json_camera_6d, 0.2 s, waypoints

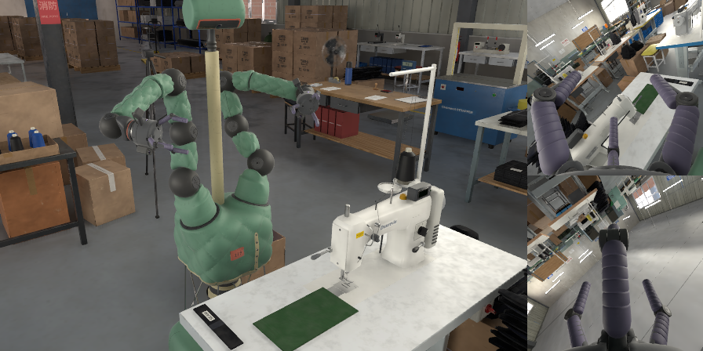R -234 -102 1281, 94 20 -28, 34 -41 85, 102. L 166 -228 1585, -2 43 -90, -100 2 3, 102. Camera 913, 0 -93 -37
{"right": {"position": [-0.234, -0.102, 1.281], "rotation": [-0.055, 0.890, 0.453, 0.343, -0.409, 0.846], "gripper": 0.102}, "left": {"position": [0.166, -0.228, 1.585], "rotation": [-0.027, -0.902, -0.432, -0.999, 0.018, 0.026], "gripper": 0.102}}

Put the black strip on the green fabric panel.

{"right": {"position": [-0.234, -0.079, 1.290], "rotation": [-0.055, 0.890, 0.452, 0.344, -0.408, 0.846], "gripper": 0.102}, "left": {"position": [0.166, -0.205, 1.594], "rotation": [-0.028, -0.902, -0.432, -0.999, 0.018, 0.026], "gripper": 0.102}}
